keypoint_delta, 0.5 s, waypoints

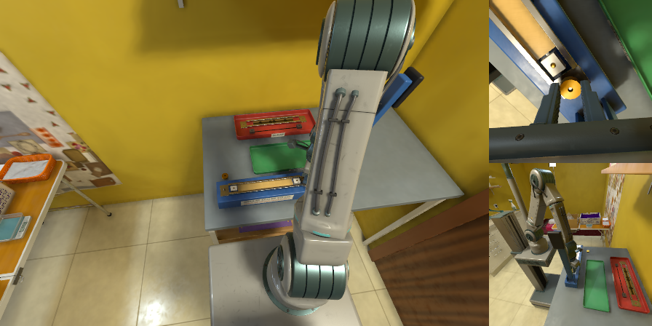R 233 669 420, 0 100 0, 39 0 92, 25. Base. Head -8 54. Camera 760, 0 81 59, 100 0 0

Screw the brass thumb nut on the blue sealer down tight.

R500500501527500487469500514 B500500500
